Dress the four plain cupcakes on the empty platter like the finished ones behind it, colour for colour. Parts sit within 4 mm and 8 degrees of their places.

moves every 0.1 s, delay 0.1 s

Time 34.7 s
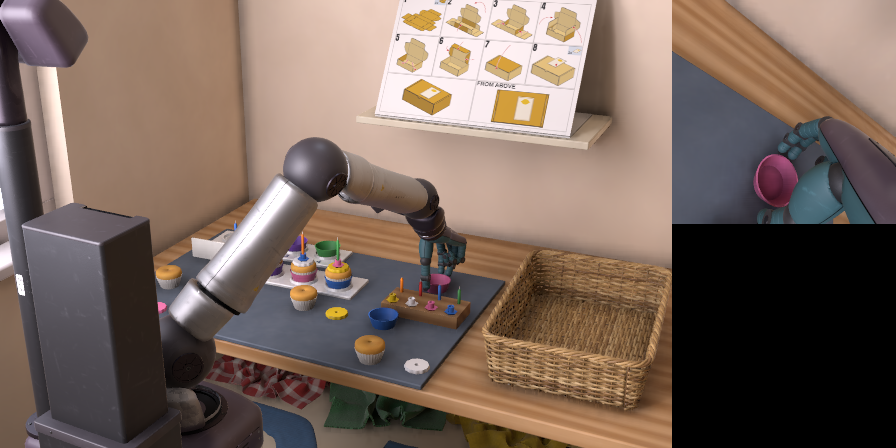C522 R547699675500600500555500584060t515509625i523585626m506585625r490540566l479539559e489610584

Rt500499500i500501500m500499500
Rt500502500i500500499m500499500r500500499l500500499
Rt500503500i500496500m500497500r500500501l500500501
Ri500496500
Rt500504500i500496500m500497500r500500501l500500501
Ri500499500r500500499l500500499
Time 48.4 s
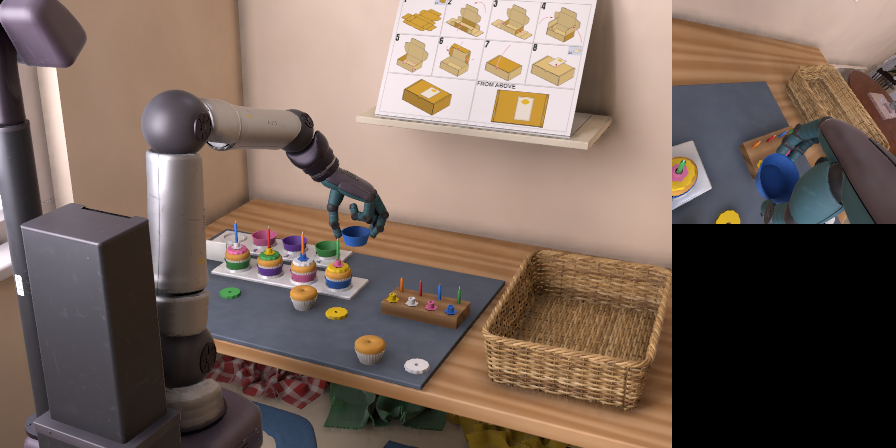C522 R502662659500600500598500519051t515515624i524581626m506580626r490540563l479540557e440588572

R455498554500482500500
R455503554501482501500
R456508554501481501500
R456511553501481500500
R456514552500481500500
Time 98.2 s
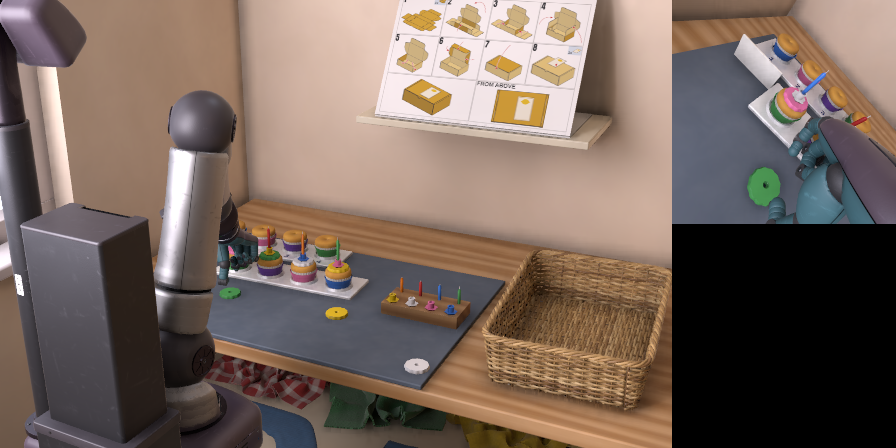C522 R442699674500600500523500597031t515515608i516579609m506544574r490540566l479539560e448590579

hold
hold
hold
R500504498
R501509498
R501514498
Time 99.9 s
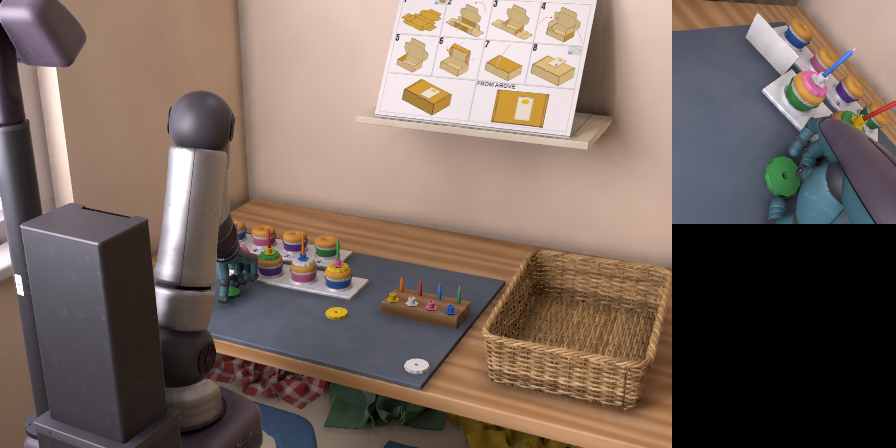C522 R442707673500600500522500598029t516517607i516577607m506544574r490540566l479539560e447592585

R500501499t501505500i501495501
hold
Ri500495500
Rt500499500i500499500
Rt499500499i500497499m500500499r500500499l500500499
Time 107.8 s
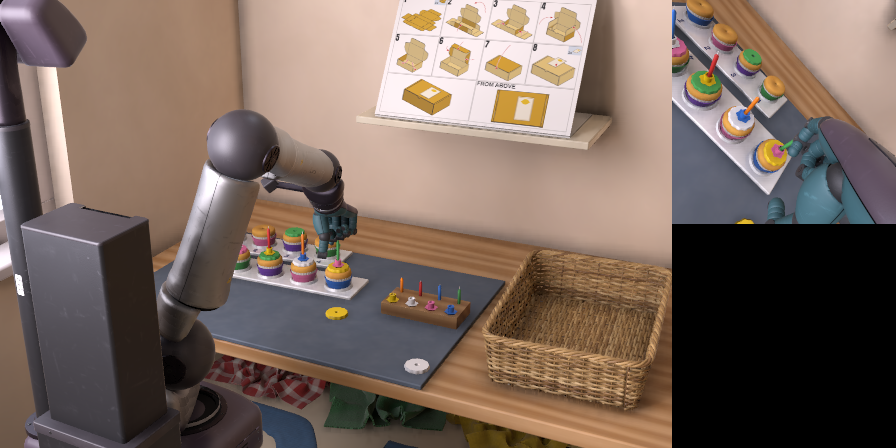C522 R494683659500600500522500598031t516515608i516578608m506544574r490540566l479539560e466593554

R509547472
R506538481
R503525489
hold
hold
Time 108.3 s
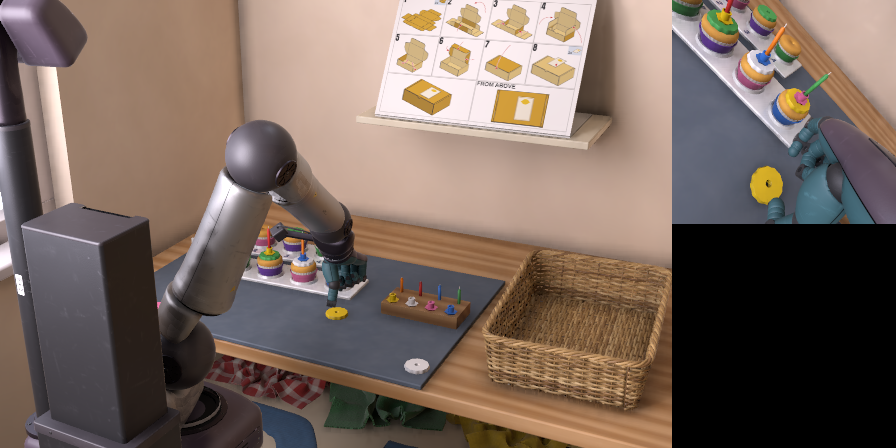C522 R497699649500600500522500598031t516515608i516578608m506544574r490540566l479539560e472595553

hold
hold
R499504499
R499509499
R499514499
R500516499
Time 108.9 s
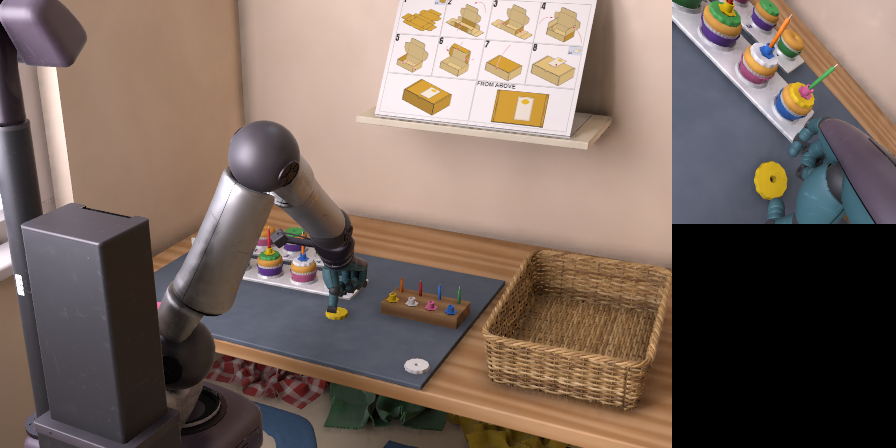C522 R497701649500600500522500598031t516515608i516578608m506544574r490540566l479539560e473595554

R500515499
R500513499
R500509499
hold
Rt500504499i500495500
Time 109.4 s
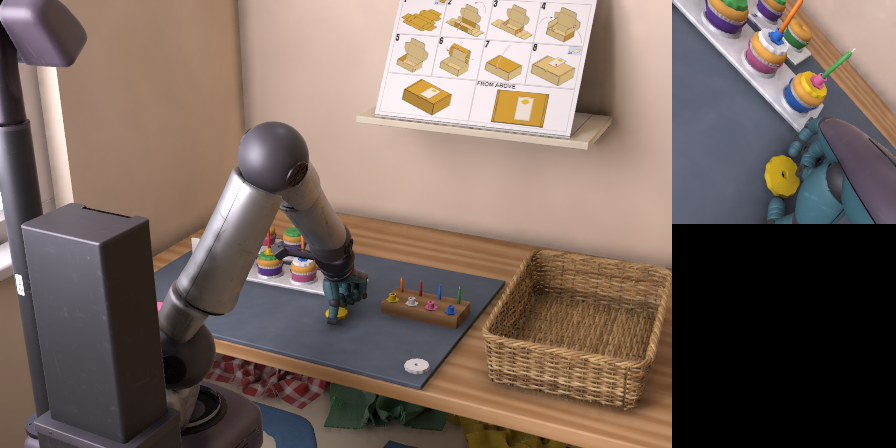C522 R497707648500600500522500598031t516515607i516579608m506544574r490540566l479539560e476597557

R500503500t500505499
hold
Rt501505500i501495500
Ri501495500
hold
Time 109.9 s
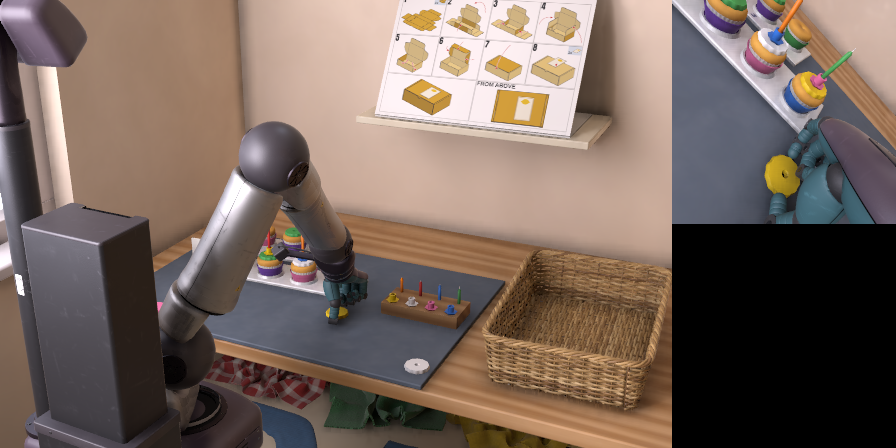C522 R497707649500600501522499597024t516520607i516575607m506544574r490540566l479539560e476597558

Rt500498500i500499500
Rt500501499i500498499m500500499r500501499l500500499
Rt500502499i500497499m500500497r500500497l500500497
Ri500496500l501500497
Rt500503500m500500497r500500497
R499501498m500500497r500500497l501501497
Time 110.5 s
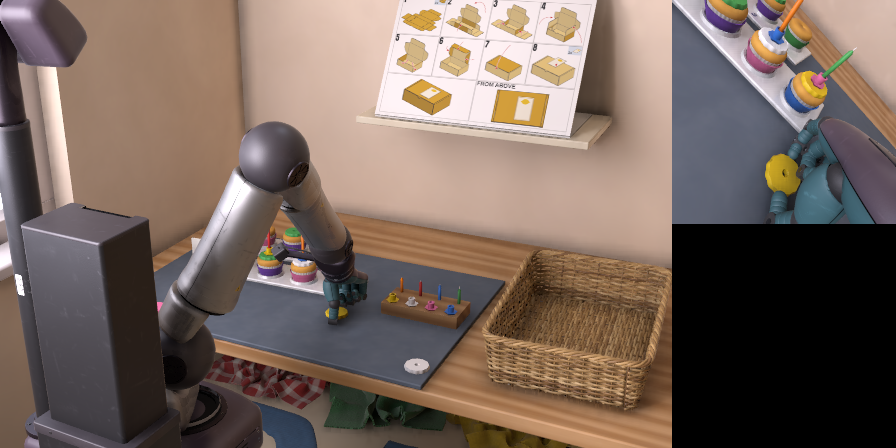C522 R497707649500600501522499598023t516521606i517573607m506544571r490540563l479539557e476597558

Ri500496500m500500497
Rt500503499m500500497r500500497
Rm500500497r500501497l500500498
R499498498m500500497
R499490498
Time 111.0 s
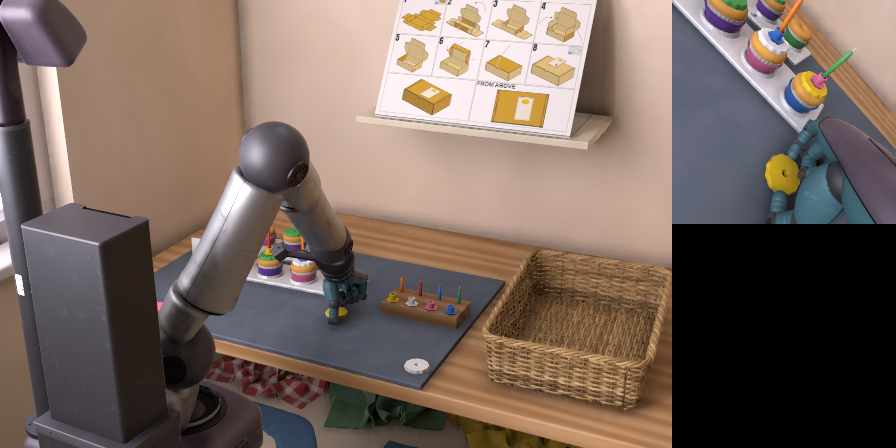C522 R497707649500600501522499597022t516522606i517573607m506544566r490540559l479540554e476597558

R498477500t501503500m500501498r500501499l500501499
R497460503t501504500i501496499m500501499
R493449509
R487444517t500504499r500501499
R480446528
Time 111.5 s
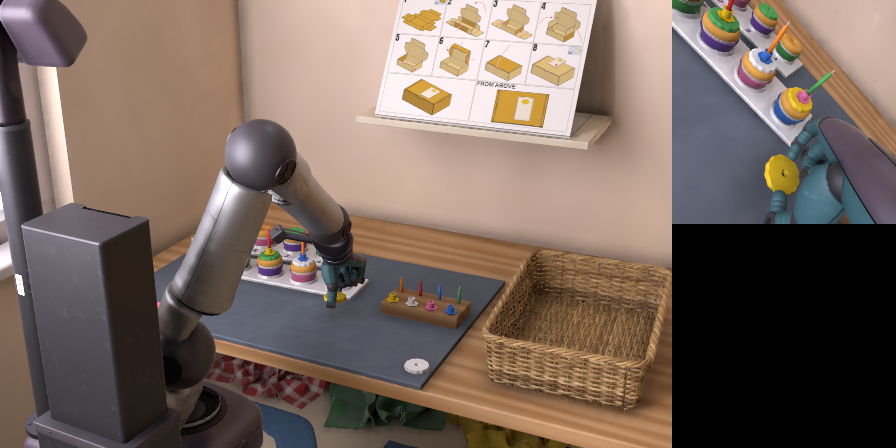C522 R495694651500600500522500597022t517522607i517572608m506545564r490541558l479541553e467593553

R474453538
R469462545
R466472550
R464480553e503503535
R463487555
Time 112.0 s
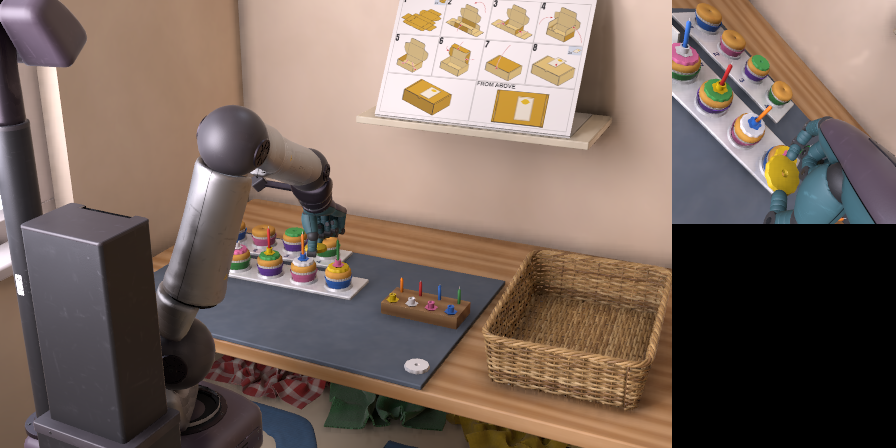C522 R484677668500600500522500598022t517522606i517572608m506545564r490542557l479541552e462591563

R463492556
R462496556
R462498556
R461501555
R461503555
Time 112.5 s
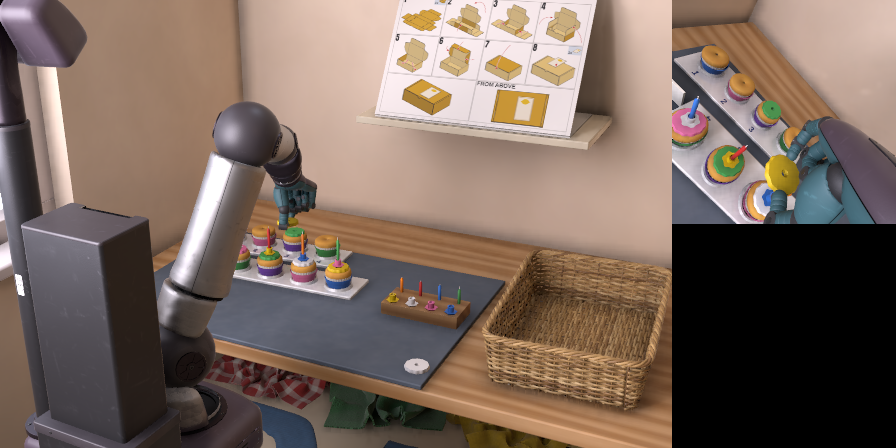C522 R469674693500600500522500598022t517522606i517572608m506545564r490542557l479541552e465596583

R461505556
R462507556e495525555
R463508555e492529555
R463510554
R463511554
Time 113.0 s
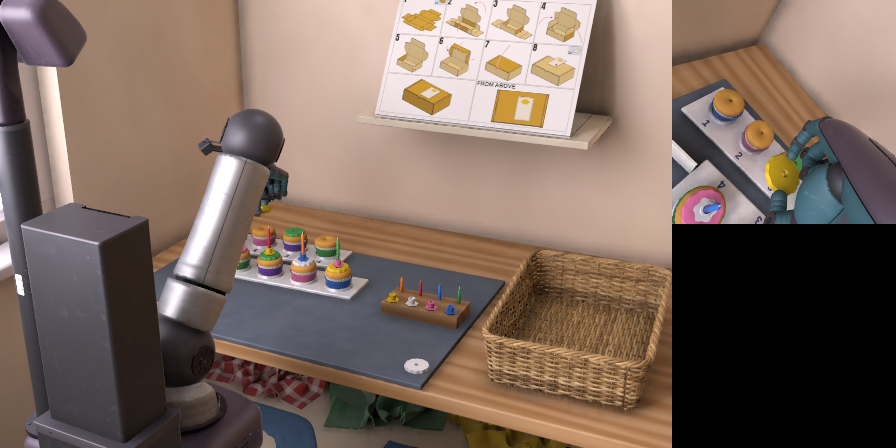C522 R455677715500600499522501598022t517522606i517572608m506545564r490542557l479541552e464604602

R464513553
R466514551
R471514543
R478512532
R486508519
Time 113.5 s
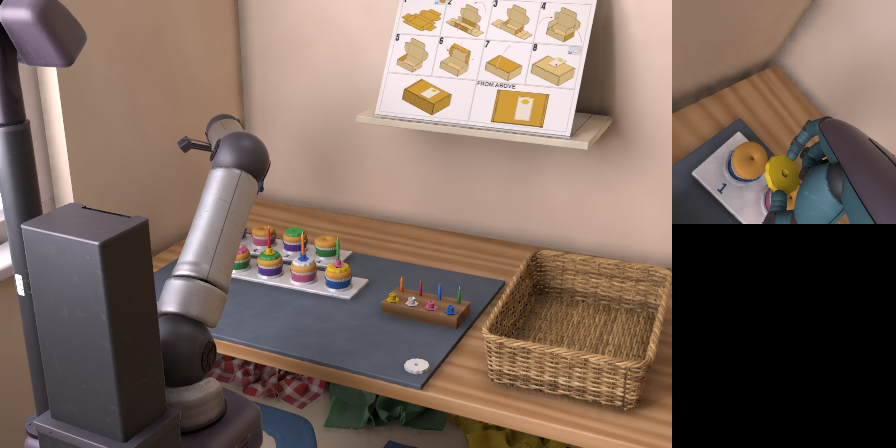C522 R440683740500600499522501598022t517522606i517572608m506545564r490542557l479541552e454622626

hold
R498500502
hold
hold
hold
R500505499
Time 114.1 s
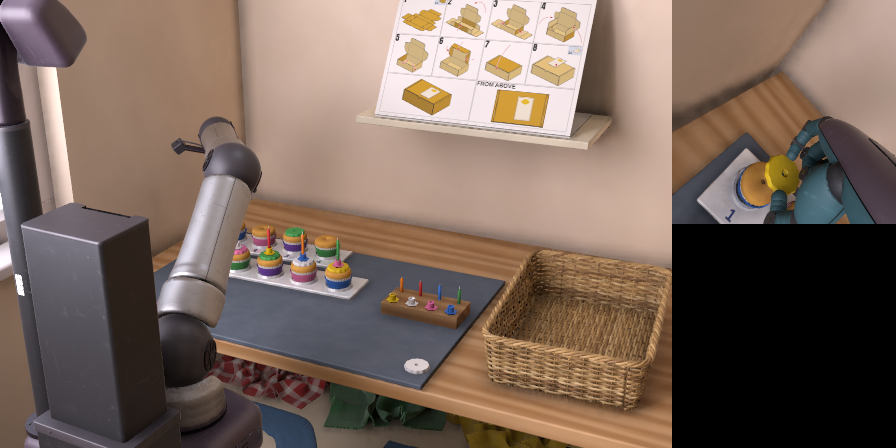C522 R438685743500600500522500598022t517522606i517572608m506545564r490542557l479541552e452625629

R500511498
R500518498
R500520498t501504499i500496499
R501519499
R501516499
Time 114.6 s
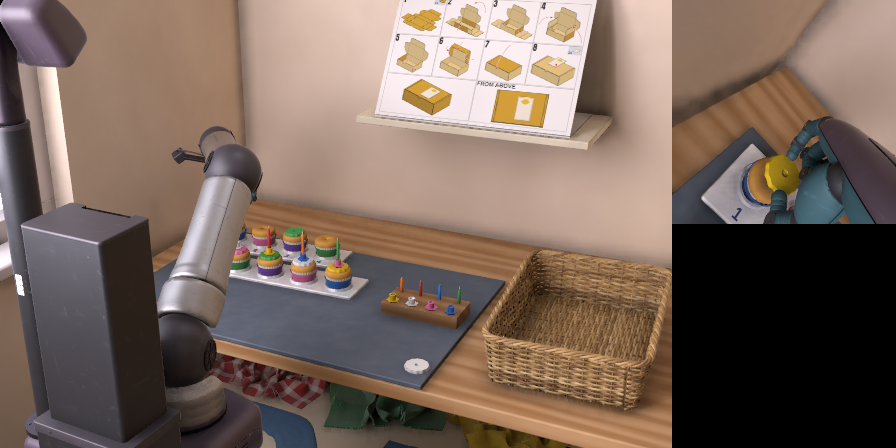C522 R437691743500600500522500598022t517522606i517572608m506545564r490542557l479541552e452626629

R501511499
R500507498t500503499i500497499
Rt500501500i500499500
Rt500499500i500501500
Rt499497500i500503500
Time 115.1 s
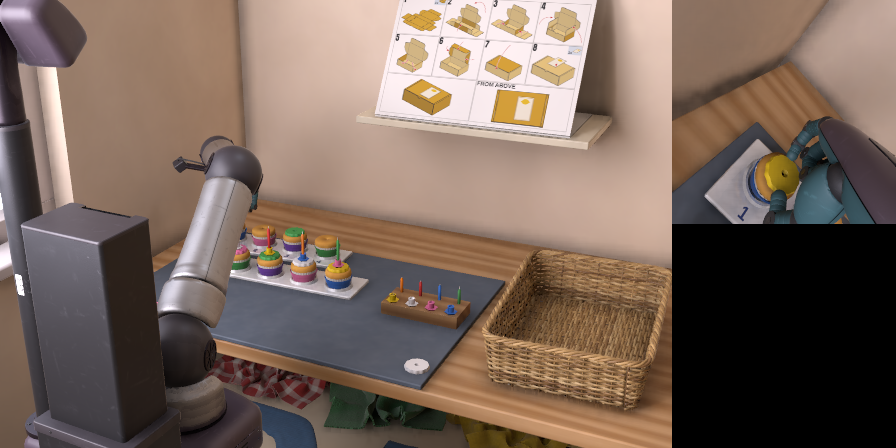C522 R437695743500600500522500598022t517521607i517573608m506545564r490542557l479541552e453627630

Rt499495501i499505500
Rt499495501i499505500m500499504r500499504l500499502
Rm500500506l501498503
Rt500498500m500500506l500499505
Rm500500506r500500502
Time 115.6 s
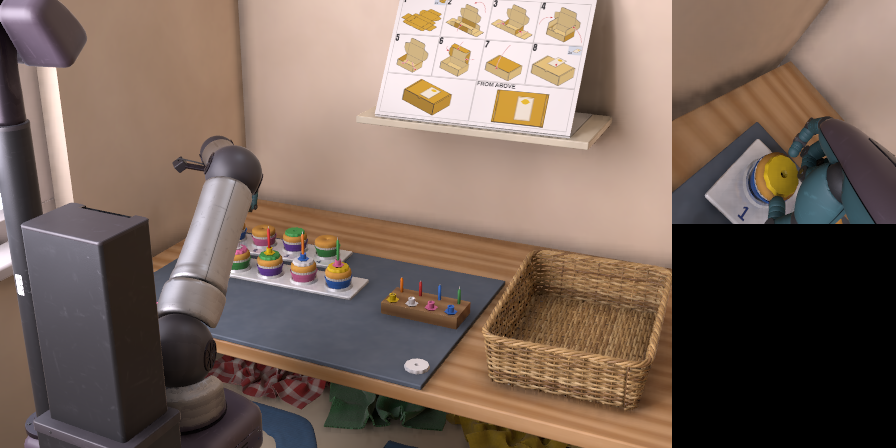C522 R437695743500600500522500598030t516516608i516578608m506544570r490541561l479539555e453627630

Rr500500502l500500503
hold
Rm500500501r500500502l500500502
Rm500500501r500500502
hold
Rr500500502
Rr500499501l501500500
hold
R501495499
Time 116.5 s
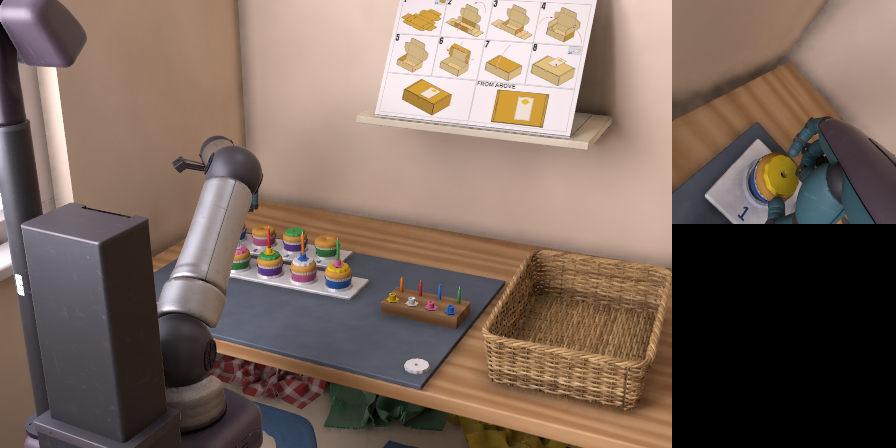C522 R437695743500600500522500598031t516515607i516578608m506544574r490540566l479539559e453627630

R501488499e503500500
R498479491e504491493
R493472476
R487473459
R483480446
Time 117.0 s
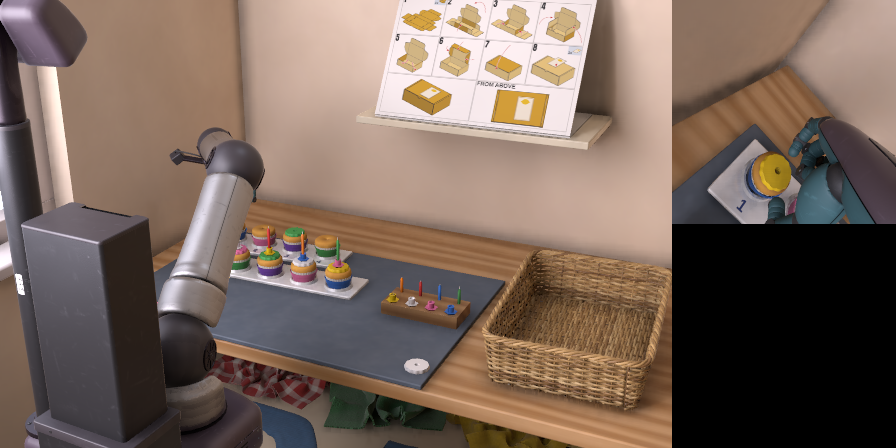C522 R435687737500600500522500598031t516515607i516578608m506544574r490540566l479539559e454619624

R480490438
R480498434
R479503433
R479506433e491468456
R479508434
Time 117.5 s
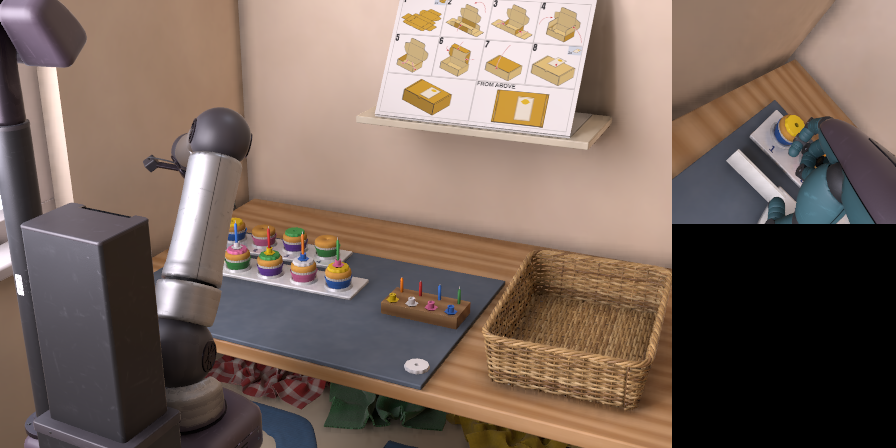C522 R427686714500600501522499598031t516515607i516578608m506544574r490540566l479539559e451604609

R479510434
R479511435
R479513435
R479514435
R480515435
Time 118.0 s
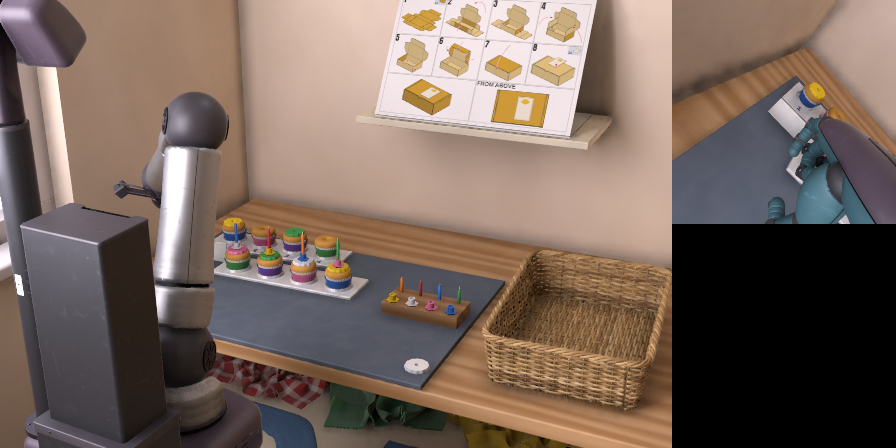C522 R416691684500600501522499598031t516515607i516578608m506544574r490540566l479539559e442592587

R480516437
R482518440
R484517449
R488514461
R492509475
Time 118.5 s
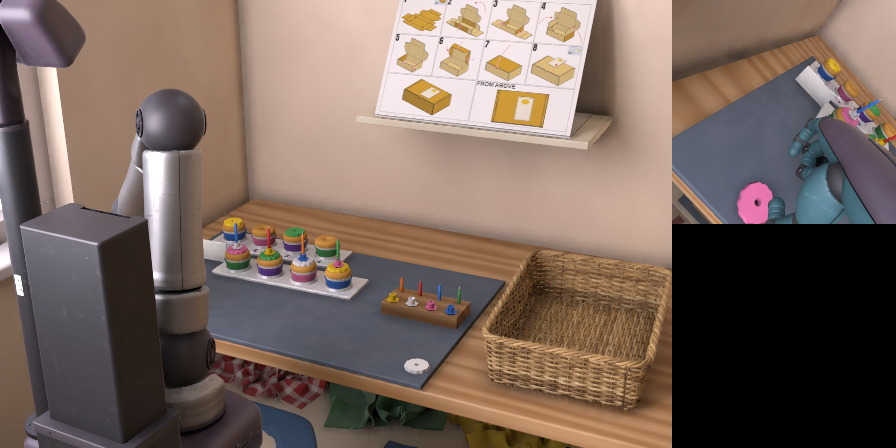C522 R407698661500600501522499598031t516515607i516578608m506544574r490540566l479539559e437588575

hold
R499502495
hold
hold
hold
R501504499
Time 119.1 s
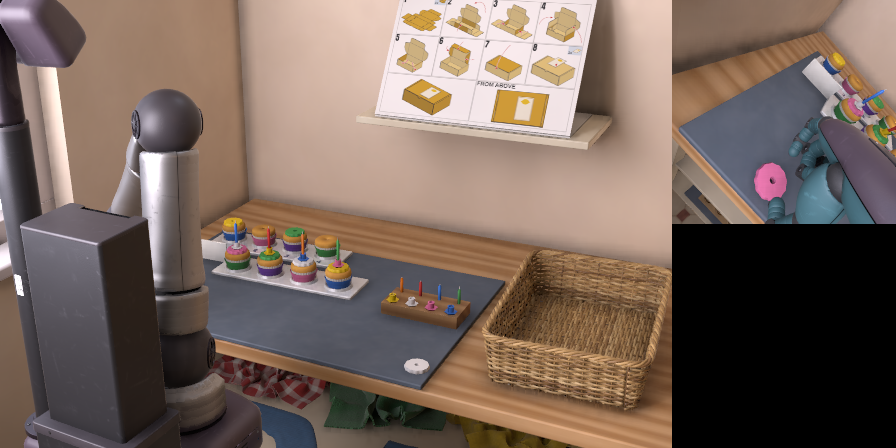C522 R406699658500600500522500598031t516515607i516578608m506544574r490540566l479539559e437588574

R501509499
R501514499
R501516499
R501515499
R501512499
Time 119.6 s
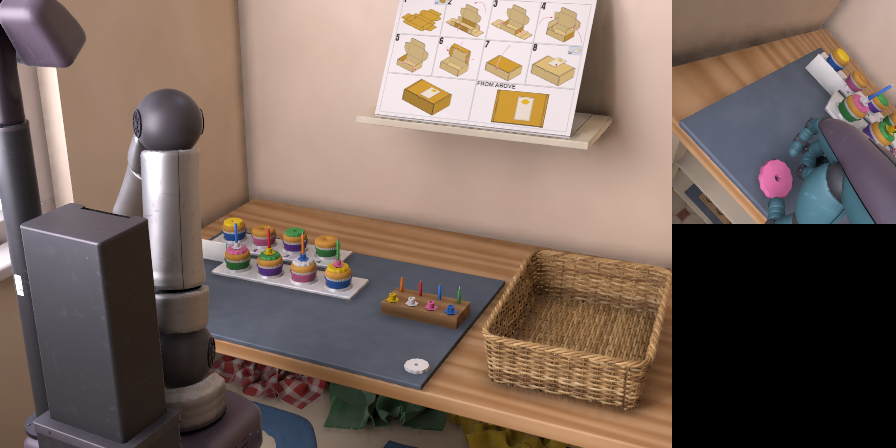C522 R407704658500600500522500598031t516515607i516578608m506544574r490540566l479539559e436589578

R500508499
R500505499
hold
R501502499t501503499i501495500
Rt501504499
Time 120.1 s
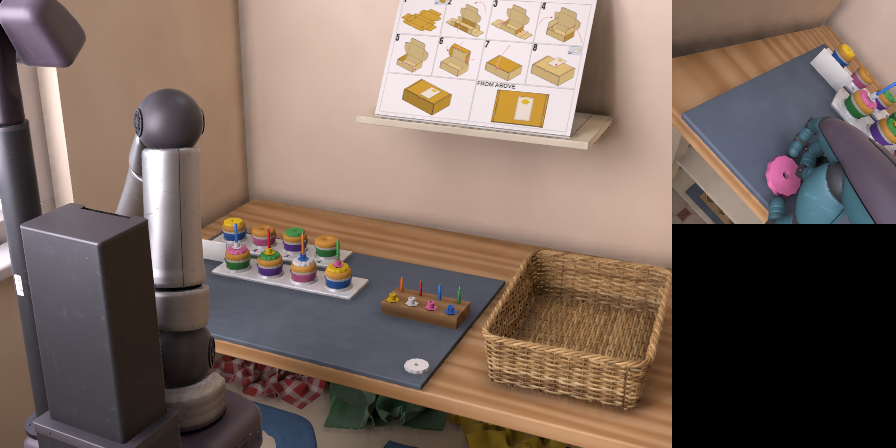C522 R406707658500600500522500598030t516516607i516578608m506544574r490540566l479539559e436590580

hold
Rt500505500i500495500
Rt500504500
Ri500495500
Rt500499500i500499500
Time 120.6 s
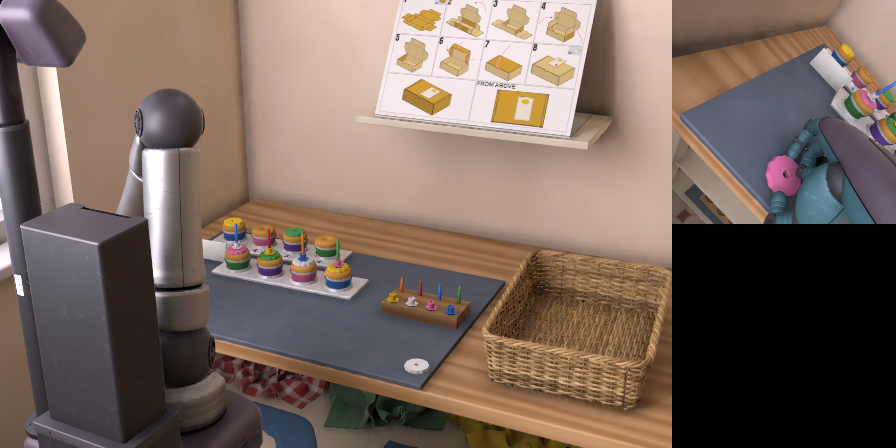C522 R407707658500600500522500597024t516520606i516574607m506544574r490540566l479539559e436590581

Rt500501499i500496499m500500497r500500498l500500498
Rr500500497
Rt500503499m500500497l500500497
Rt500504500i500496500m500500497r500500497
Rm500500497r500500497l501500498
Rm500500497l501501498
Rt501503499m500500497r500500497l500501498
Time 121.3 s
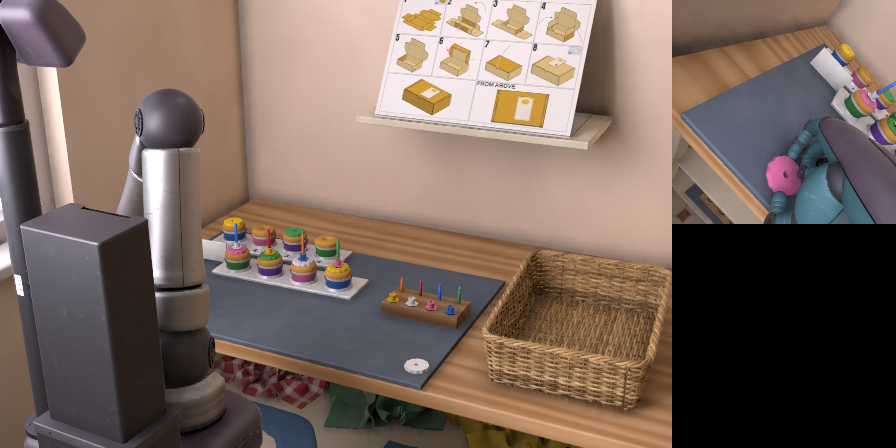C522 R407707658500600500522500598023t516521606i517573607m506544569r491540561l479540556e436590581

hold
R501497499i501496499m500500497r499501498l500500498
R501489499
R503475501
R506460504
